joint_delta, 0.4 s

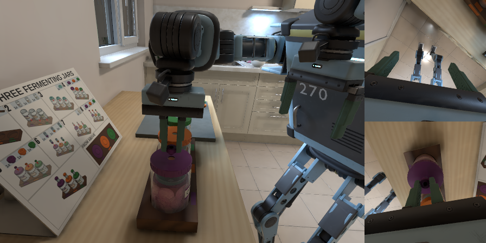R joints 112 -5 -79 47 81 -97 -16, 602 21 181, 1 0 -100, 92 -40 1, 19. L joints 132 34 -90 129 -71 89 -86, 336 106 244, 0 0 -100, 0 -100 0, 110. Torso joints 439. Base. Camera 725 355 396, -36 -84 -41, -93 37 5

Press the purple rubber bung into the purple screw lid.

R491511500516500502504497 B500500500
